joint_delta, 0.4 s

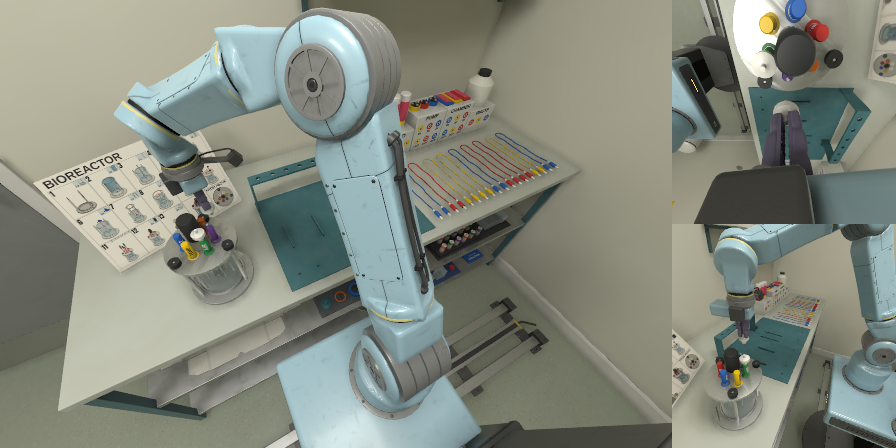R joints -1 23 37 98 -37 76 -82, 482 228 301, 1 -1 -100, 97 23 1, 4. Torso joints 528. Base. Camera 8 151 710, 56 -28 -78, -45 -90 0

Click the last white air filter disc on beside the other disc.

R483510502476489521496496 B500500500
